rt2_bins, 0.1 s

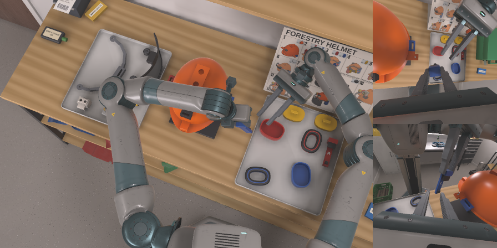R 572 -1 252, -75 41 -52, 49 87 -3, 34. L 514 70 298, 19 -29 -94, 11 -94 31, 35. Base. Camera 47 28 1657, 28 15 -95, 32 -95 -6

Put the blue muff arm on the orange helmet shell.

0 129 110 116 124 112 132 187 139 127 121 130 141 163 197 128 128 128
